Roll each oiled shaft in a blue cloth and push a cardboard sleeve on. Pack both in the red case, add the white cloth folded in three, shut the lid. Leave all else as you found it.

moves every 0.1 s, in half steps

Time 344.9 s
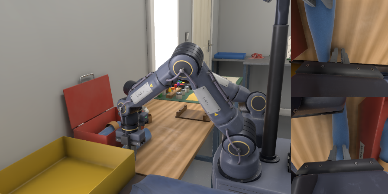C516 R480632526500600500411500546018e546564568 L477640496500600500589500455011e527534457

R487504509 L494498505
R487504509 L496498505
R489502508 L496498505
R489502510 L494498505
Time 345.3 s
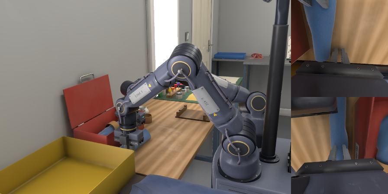C516 R477632528500600500411500546018e544566567 L475640497500600500589500455011e526535458

R487500509 L494498505
R487498509 L496498505
R489500508 L496498505
R490500507
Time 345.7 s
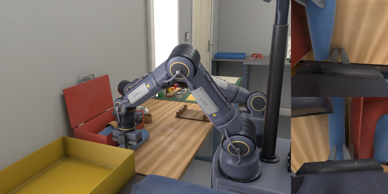C516 R474632530500600500411500546018e543569566 L473640498500600500589500455011e525535459

L499498503
hold
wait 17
R503500501 L500498500
R503498501 L496498502
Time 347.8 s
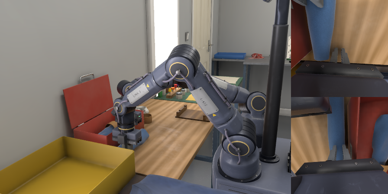C516 R473632530500600500411500546018e543569565 L473640498500600500589500455011e524536459

L496500505
R503494501 L496498505
R504490500 L496498505
R504488500 L497498504
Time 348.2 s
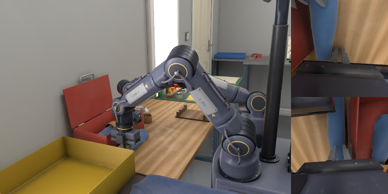C516 R473631530500600500411500546018e543569565 L471640499500600500589500455011e523536460

R507486501
R508480503 L501498502
R512474505500502500503
R516470510500508500500
